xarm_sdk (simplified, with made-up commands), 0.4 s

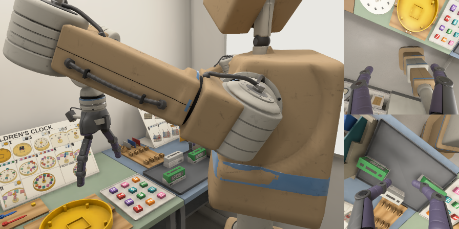R 328 -448 135, 1 -6 -100, -12 99 -6, 45, tips 0 -31 146, 0 31 147. L 368 180 338, 0 0 -100, 0 -100 0, 126, tips 0 75 146, 0 -74 147. Base. Camera -21 637 636, 37 -88 -29, -93 -37 -3
right.set_servo_cartesian([328.0, -447.7, 134.7, -176.7, -0.1, -172.9])
right.set_gripper_position(304)
right.move_thumb(0.0, -30.9, 146.1)
right.move_index(0.0, 30.8, 146.6)
left.set_servo_cartesian([367.6, 179.5, 338.5, -179.9, 0.1, 0.0])
left.set_gripper_position(850)
left.move_thumb(0.0, 74.6, 146.0)
left.move_index(0.0, -74.1, 146.5)
base.move(0.0, 0.0, 0.0)

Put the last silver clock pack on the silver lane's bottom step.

right.set_servo_cartesian([351.3, -454.9, 124.4, -177.1, 0.0, -202.8])
right.set_gripper_position(306)
right.move_thumb(0.0, -30.7, 146.1)
right.move_index(0.0, 31.0, 146.6)
left.set_servo_cartesian([367.6, 179.5, 338.5, -180.0, 0.1, 0.0])
